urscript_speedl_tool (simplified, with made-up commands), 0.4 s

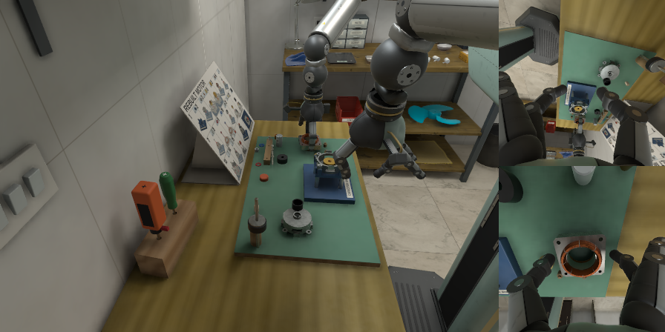R 193 570 960, 0 100 0, 3 0 100, 87, tips 0 -53 145, 23 100 132, 0 52 147, -23 100 131. L 214 380 504, 0 98 18, -100 0 -1, 46, tips 0 33 145, 23 -102 129, 0 -31 147, -23 -103 129. Base. Camera 1459, -2 58 82, 100 4 0

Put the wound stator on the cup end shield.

right: speedl(in_tool([0.000, 0.000, 0.000, 0.00, 0.00, 0.00]), a=5)
right: rq_move(104)
right: set_thumb([0.000, 0.009, 0.000])
right: set_index([0.000, -0.002, 0.002])
right: set_middle([0.000, -0.017, 0.000])
right: set_ring([0.000, -0.002, 0.005])
left: speedl(in_tool([0.000, 0.000, 0.000, 0.00, 0.00, 0.00]), a=5)
left: rq_move(162)
left: set_thumb([0.000, 0.000, 0.000])
left: set_index([0.000, 0.000, 0.000])
left: set_middle([0.000, 0.000, 0.000])
left: set_ring([0.000, 0.000, 0.000])
set_base([0.000, 0.000, 0.000])
